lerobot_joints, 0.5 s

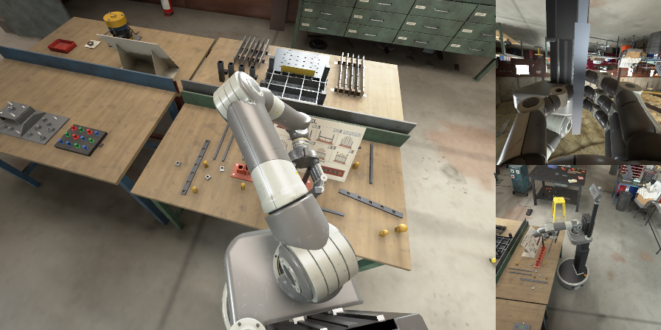R joints -18 72 -44 101 -27 123 10, 296 -117 331, -97 13 -23, -13 -99 0, 14, tips 0 -19 175, 30 18 177, 0 18 178, -30 18 178. Torso joints 958. Base. Head -10 58. Camera 8 144 1052, 52 -9 -85, -17 -98 0
{"j1.pos": -18.1, "j2.pos": 72.2, "j3.pos": -44.0, "j4.pos": 100.7, "j5.pos": -26.7, "j6.pos": 122.5, "j7.pos": 10.2, "grip.pos": 9, "thumb_x.pos": 0.0, "thumb_y.pos": -19.3, "thumb_z.pos": 174.7, "index_x.pos": 30.3, "index_y.pos": 18.0, "index_z.pos": 177.3, "middle_x.pos": 0.0, "middle_y.pos": 17.9, "middle_z.pos": 177.9, "ring_x.pos": -30.3, "ring_y.pos": 18.1, "ring_z.pos": 177.5, "t1.pos": 957.7, "forward.pos": 0.0, "left.pos": 0.0, "turn_left.pos": 0.0, "pan.pos": -10.1, "tilt.pos": 58.1}

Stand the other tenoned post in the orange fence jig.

{"j1.pos": -15.1, "j2.pos": 70.6, "j3.pos": -32.0, "j4.pos": 94.5, "j5.pos": -55.2, "j6.pos": 139.6, "j7.pos": -12.5, "grip.pos": 0, "thumb_x.pos": 0.0, "thumb_y.pos": 2.2, "thumb_z.pos": 164.9, "index_x.pos": 30.3, "index_y.pos": 6.3, "index_z.pos": 173.0, "middle_x.pos": 0.0, "middle_y.pos": 5.2, "middle_z.pos": 173.4, "ring_x.pos": -30.3, "ring_y.pos": 5.8, "ring_z.pos": 172.9, "t1.pos": 957.9, "forward.pos": 0.0, "left.pos": 0.0, "turn_left.pos": 0.0, "pan.pos": -10.1, "tilt.pos": 58.1}
